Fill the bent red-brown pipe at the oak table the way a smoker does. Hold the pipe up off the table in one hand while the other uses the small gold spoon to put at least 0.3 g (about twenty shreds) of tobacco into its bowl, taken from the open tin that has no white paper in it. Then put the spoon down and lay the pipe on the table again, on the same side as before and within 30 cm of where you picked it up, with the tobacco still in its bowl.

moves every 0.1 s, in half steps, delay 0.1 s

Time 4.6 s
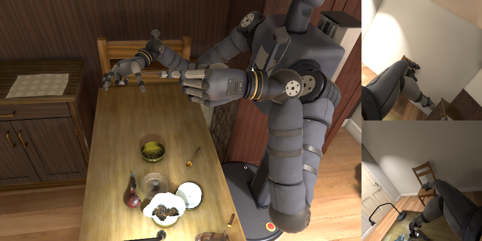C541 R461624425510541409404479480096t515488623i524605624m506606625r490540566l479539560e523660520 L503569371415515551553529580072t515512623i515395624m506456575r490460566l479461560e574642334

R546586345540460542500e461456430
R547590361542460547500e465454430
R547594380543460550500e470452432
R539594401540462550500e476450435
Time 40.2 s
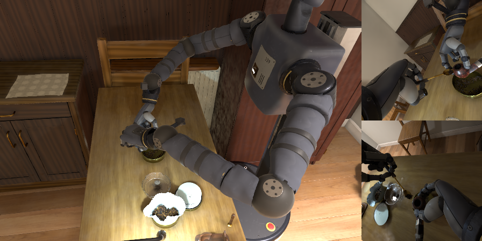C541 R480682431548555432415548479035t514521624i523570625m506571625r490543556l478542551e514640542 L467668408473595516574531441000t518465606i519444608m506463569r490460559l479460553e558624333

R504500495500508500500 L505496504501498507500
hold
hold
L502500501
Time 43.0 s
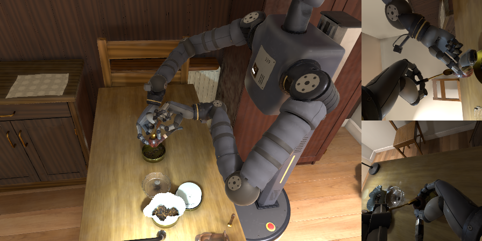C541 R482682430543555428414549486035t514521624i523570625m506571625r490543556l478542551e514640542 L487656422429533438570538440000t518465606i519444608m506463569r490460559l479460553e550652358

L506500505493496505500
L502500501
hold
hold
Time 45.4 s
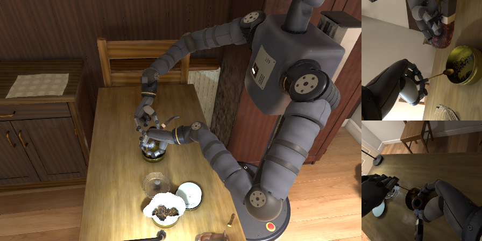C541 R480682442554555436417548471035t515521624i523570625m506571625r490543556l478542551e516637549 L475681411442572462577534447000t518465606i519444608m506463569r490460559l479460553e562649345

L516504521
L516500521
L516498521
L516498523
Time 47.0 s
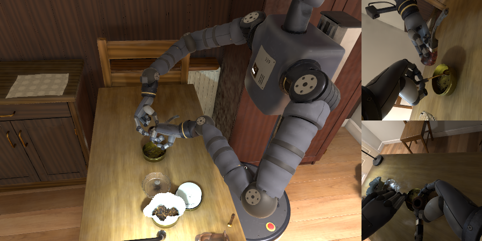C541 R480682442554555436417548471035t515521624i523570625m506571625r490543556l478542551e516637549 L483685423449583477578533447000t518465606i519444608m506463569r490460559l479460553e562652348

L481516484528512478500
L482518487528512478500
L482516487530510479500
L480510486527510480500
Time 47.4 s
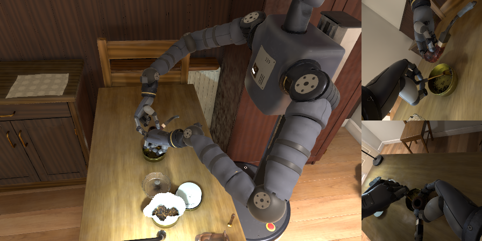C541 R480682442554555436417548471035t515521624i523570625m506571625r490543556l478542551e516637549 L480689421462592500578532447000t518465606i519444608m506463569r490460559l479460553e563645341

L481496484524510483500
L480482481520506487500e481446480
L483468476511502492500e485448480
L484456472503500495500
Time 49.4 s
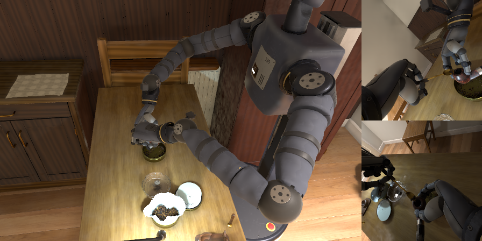C541 R482682430554555436417548471035t513521624i523570625m506571625r490543556l478542551e513639540 L473666408464593508582535455000t518465606i519444608m506463569r490460559l479460553e562626331

Rt505535488
hold
hold
L505498503496498503500
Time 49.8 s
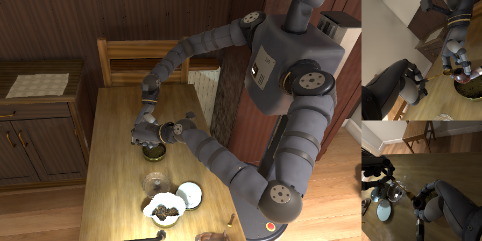C541 R482682430554555436417548471035t513521624i523570625m506571625r490543556l478542551e513639540 L473666408464593508582535455000t518465606i519444608m506463569r490460559l479460553e562625331

L508496506490496506500
L514492511483494512500
L517490515475490515500
L518486518472488517500
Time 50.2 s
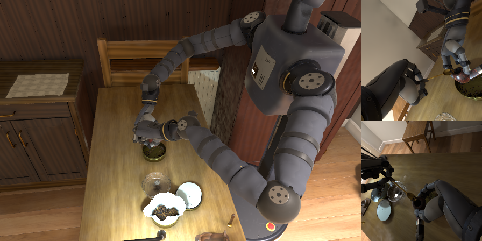C541 R482682430554555436417548471035t513521624i523570625m506571625r490543556l478542551e513639540 L474665409460592501582536455000t518465606i519444608m506463569r490460559l479460553e562627332

L518484518472488517500e473516523
L520486519472488517500e469514527
L520484519472488517500
L519486520470488517500
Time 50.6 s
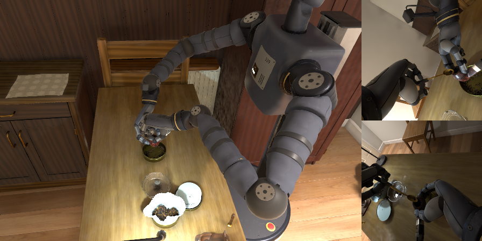C541 R482682430554555436417548471035t513521624i523570625m506571625r490543556l478542551e513639540 L478662411449583479581537455000t518465606i519444608m506463569r490460559l479460553e556631337

Rt506535488 L518490522470488517500
L520490523472488517500
L520492523472488517500
L517494524470486517500
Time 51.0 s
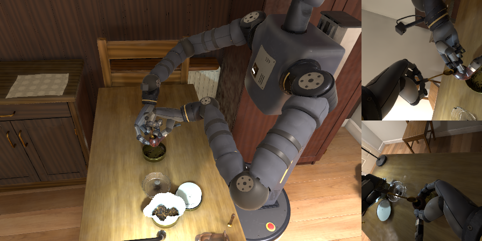C541 R482682430554555436417548471035t515521624i523570625m506571625r490543556l478542551e513639540 L482658415442570457580538454000t518465606i519444608m506463569r490460559l479460553e549637345

L516496526470486517500
L516496526472488516500
L516498526472488516500
L516500526470488517500e481530558
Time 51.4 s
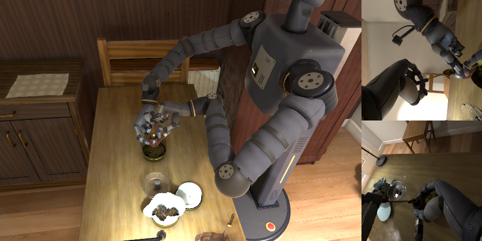C541 R482682430554555436417548471035t515521624i523570625m506571625r490543556l478542551e513639540 L485657420440551439580538453000t518465606i519444608m506463569r490460559l479460553e541642357

L516502528470488517500e493540556
L514504522478490514500e501536545
L508502515484492510500e502524532
L505502507490496506500e503512517
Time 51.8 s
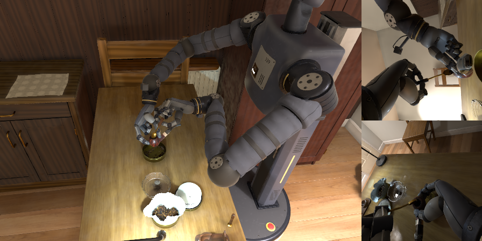C541 R482682430554555436417548471035t515521624i523570625m506571625r490543556l478542551e513639540 L489656425441530425579538452000t518465606i519444608m506463569r490460559l479460553e539649369

L503500504e502504505
hold
hold
hold
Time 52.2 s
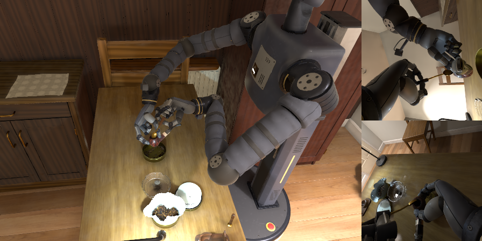C541 R482682430554555436417548471035t515521624i523570625m506571625r490543556l478542551e513639540 L489656426441525423579538452000t518465606i519444608m506463569r490460559l479460553e539650371

hold
L497496496504500497500
L495488491510500494500e511510490
Re496494500 L491478482518500491500e521516484
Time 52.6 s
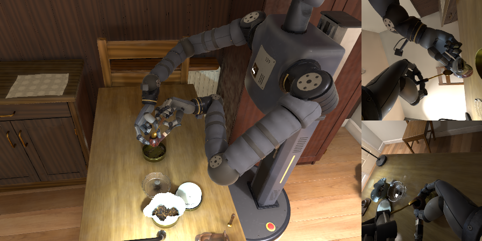C541 R482682430554555436417548471035t515521624i523570625m506571625r490543556l478542551e513639540 L489656425442527423579538453000t518465606i519444608m506463569r490460559l479460553e539650371

L487470476524500487500e527518480
L483462467529500485500e527512477
Rt503535488 L481460462533500483500e518500471
R498502499503498504500 L482468460533500483500
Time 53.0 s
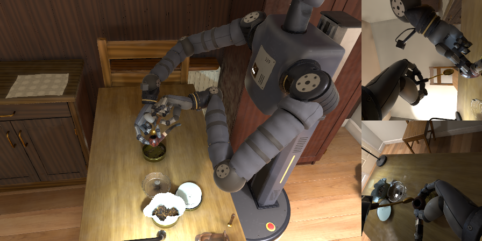C541 R482682430554555436417548471035t515521624i523570625m506571625r490543556l478542551e512638541 L486650421445545429583538459000t518465606i519444608m506463569r490460559l479460553e544653367

R494502499504496506500 L487480467533500483500
R488502497507492512500 L494496475533498483500
R482502496511488519500 L501508480533498483500
R477502493513484524500 L508520484533498483500
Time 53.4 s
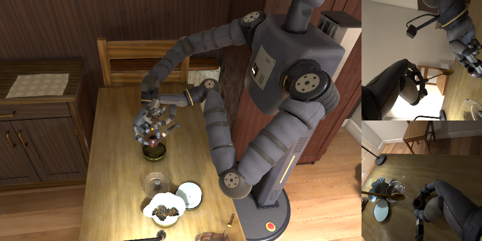C541 R480683430553559439416545470035t514521624i523570625m506571625r490543556l478542551e512638539 L484647414453568443588535469000t518465606i519444608m506463569r490460559l479460553e547653362

R475502492514484527500 L511526486533500483500
R474502490515482529500 L514532489533500483500
R474500485513482528500 L516536490535502483500
R473500482512482530500 L520542492535502483500
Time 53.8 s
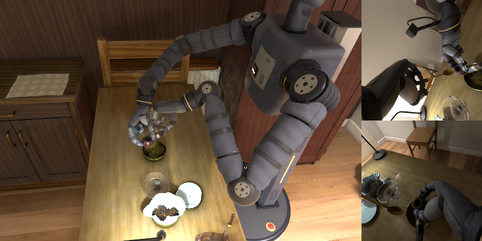C541 R475684429547574453413531463035t514521624i523570625m506571625r490543556l478542551e508635534 L486653411464585462593530477000t518465606i519444608m506463569r490460559l479460553e554656358

R475498479512480530500 L525546494533502483500
R475496474510480529500 L530550499533502483500
R475496474510482529500 L533552500533502483500
R478494472510482529500 L538556500534502481500e566508470
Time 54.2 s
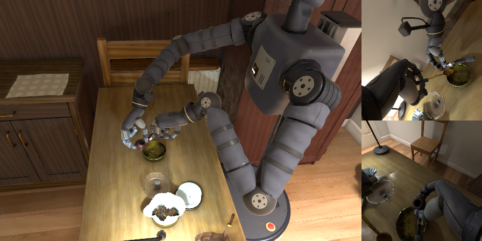C541 R468684425535587465414516452035t514521624i523570625m506571625r490543556l478542551e505632527 L492663411475596486596523482000t518465606i519444608m506463569r490460559l479460553e566660354

R478494467508480530500 L543560503533502483500
R480496464508480530500 L549564504535502483500
R483494463508480530500 L555564506535502483500
R483494461508480530500 L560564509533500483500
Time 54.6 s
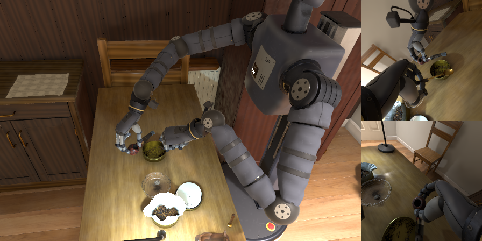C541 R463684418519595476420501440035t514521624i523570625m506571625r490543556l478542551e503630520 L501676413488599511598514485000t518465606i519444608m506463569r490460559l479460553e582662348

R487496458506480529500e493484463 L565566512533498483500
R488496456506480529500e495488460 L564562511530498483500
R489498455506480529500e499496460 L560556509527498486500
R492502452506482529500e501500456 L544548506519498489500
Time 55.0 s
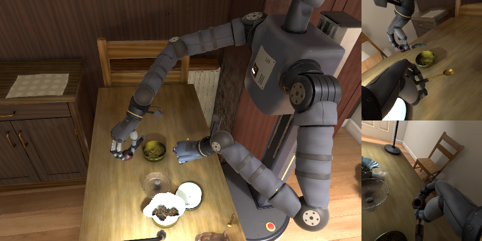C541 R459683410501598482431487428035t514521624i523570625m506571625r490543556l478542551e502627511 L515690416500594534599504488000t518465606i519444608m506463569r490460559l479460553e600660344

R495504451507482532500 L529540505512498494500
R500508449507480532500 L512532503
R505514449508482530500 L504526502501500498500
R509520453507484528500 L500522500
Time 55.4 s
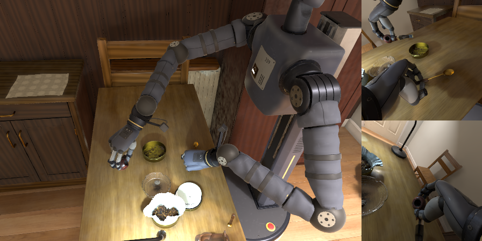C541 R457684399480597486447477419035t514521624i523570625m506571625r490543556l478542551e503627501 L522699417504590544599501490000t518465606i519444608m506463569r490460559l479460553e608659343

R511524459508484524500 L500520500
R510520469507488519500 L502516501
R508512479503494512500 L500510500
R504506491502498505500 L500504500
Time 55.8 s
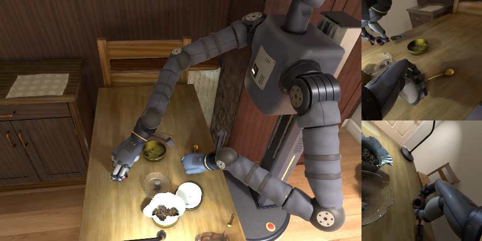C541 R458688390465593488461474412035t514521624i523570625m506571625r490543556l478542551e505630493 L522703417505590544599500490000t518465606i519444608m506463569r490460559l479460553e608660344

hold
hold
hold
hold
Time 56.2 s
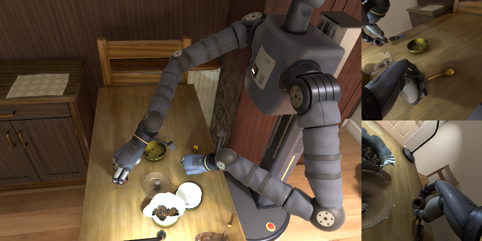C541 R459689389463592489462474411035t514521624i523570625m506571625r490543556l478542551e506631491 L522704417505590543599500490000t518465606i519444608m506463569r490460559l479460553e609660345

Lt502486492i503514491
Lt500496498i500504498
Lt500501500i500499500
Lt500503500i500497500
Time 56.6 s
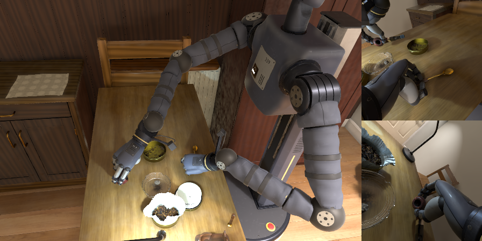C541 R459689389463592488462474411035t514521624i523570625m506571625r490543556l478542551e506631491 L522704417505590543599500490000t518465606i518444609m506463569r490460559l479460553e609660345

Lt500504500i500496500
Lt500506501i499493500m500499501r500500501l500500501
Lt500503500i499494499m500497503r500500503l500500503
Lm500496503r500500504
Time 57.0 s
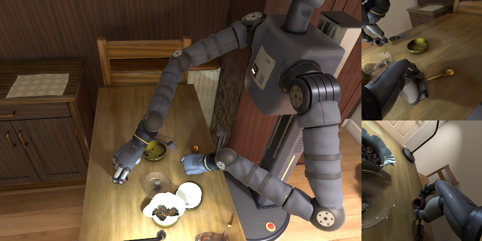C541 R459689389463592488462474411035t514521624i523570625m506571625r490543556l478542551e506631491 L522704417505590543599500490003t518470606i518439609m506463569r490460559l479460553e609660345

Lm501496503r500501503l500500503
Lm500496503r500500502
Lr500500502l500500502
Lm500499501r500500502
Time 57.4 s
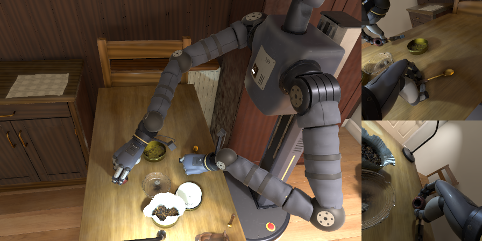C541 R459689389463592488462474411035t514521624i523570625m506571625r490543556l478542551e506631491 L522704417505590543599500490009t518471606i518435608m506458573r490461563l478460557e609660345

Lm500499501r500500502
L500498500l500500501
R502500501 L500492500r500499501l501501502
R502504501 L501480498r500499501
R500508500 L505470494504500500500l501501501
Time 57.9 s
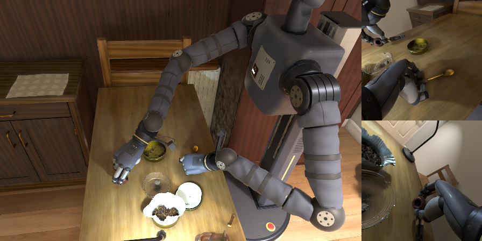C541 R459689389463592488462474411035t514521624i523570625m506571625r490543556l478542551e506631491 L522703417505590543599500490010t518471606i517435608m506456574r490460565l478460559e608660344

R500514500 L517460484509500500500
R500518500 L530454475513500500500
R500520500t505535488 L542454467517500497500
R500520500 L545460466520500496500
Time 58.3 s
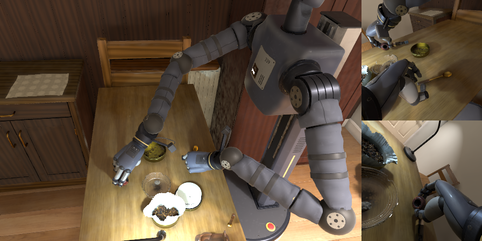C541 R459692389463592488462474411035t514521624i523570625m506571625r490543556l478542551e507633491 L526695414504587549600501490010t518471606i517435608m506456574r490460566l479461560e611653338

R502516501 L535470474516500499500
R500512500 L523480484512500499500
R499506502
R500502500 L503498499
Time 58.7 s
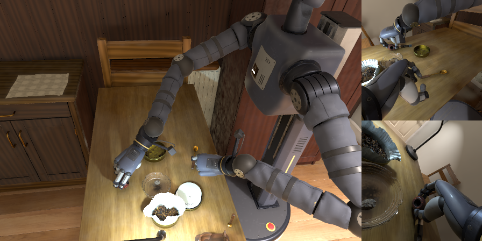C541 R459696389463592488462474411035t515520624i523570625m506571625r490543556l478542551e508635490 L533688409505581558600500490010t518471606i517435608m506456574r490460566l479461560e617636328

R500502500
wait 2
Rt502524494i498487497m500489497
Rt500506499i499497499m500497499
R500500500t500499500i500501500m500501500
Rt500498500i500502500m500502500
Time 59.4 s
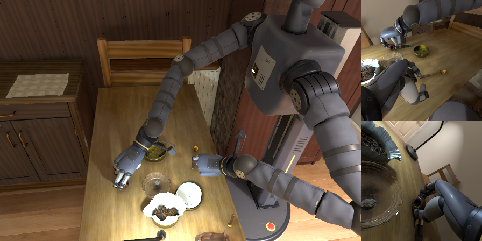C541 R459696389463592488462473411036t515520625i523570625m506571626r490543556l478542551e508635490 L534688409506581559600500490010t518471606i517435608m506456574r490460566l479461560e617635328

Rt500497500i500503500m500503500
Rt500495500i500505500m500505500r500499501l500500501
Rt500492500i500510500m500510500r500498504l500499503
Rt500495500i500507500m500507500l501497504
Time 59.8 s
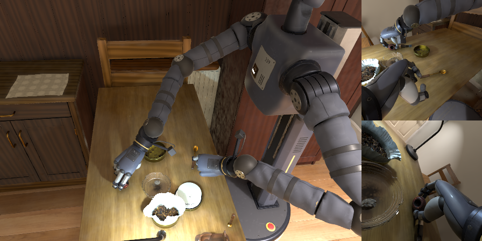C541 R459696389463592489462474411043t515516625i523574625m506575626r490543556l478542551e508635490 L534688409506581559600500490010t518471606i517435608m506456574r490460566l479461560e617635328

Rt500498500r500498506l500499504
Rr500500504l500499503
Rt500501500r500500503l500500502
Rr500500502
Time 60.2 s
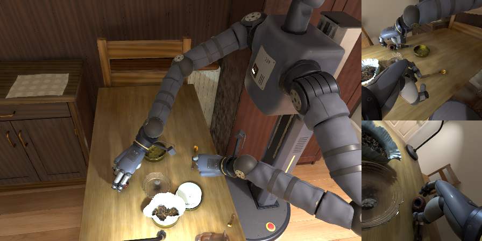C541 R459696389463592489462474411055t515511625i523581625m506582626r490541562l478540555e508635490 L534688409506581559600500490010t518471606i517435608m506456574r490460566l479461560e617635328

Rr500500502l501500502
Rr500500502
Rr500500502
Rl500500502
R499498502
R501492503
R502482501
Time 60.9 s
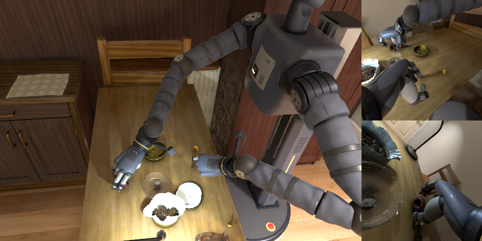C541 R459696389463592489462474411054t515512625i523581625m506582626r490541566l479539559e508635490 L534688409506581559600500490010t518471606i517435608m506456574r490460566l479461560e617635328

R502470501
R502462505
R506456516
R508454530498504499500
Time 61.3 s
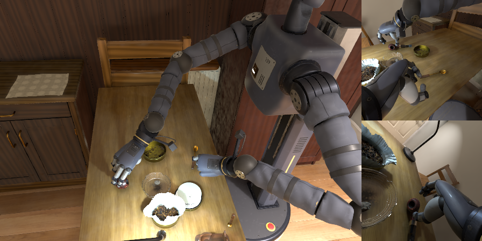C541 R459689390463592488462474411054t515512625i523581625m506582626r490541566l479539559e506633492 L534688409506581559600500490010t518471606i517435608m506456574r490460566l479461560e617635328

R512454553496508500500
R517456570496510500500
R518456582496512498500
R518458587496514498500
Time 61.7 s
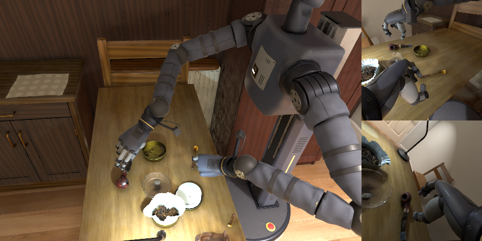C541 R462679402462592488457471415054t515512625i523581625m506582626r490541566l479539559e504631505 L533688409506581559600500490010t518471606i517435608m506456574r490460566l479461560e617635328

R519462585496514498500e502494583
R517468575496512498500e503488572
R513474555498508499500
R508484535500506500500
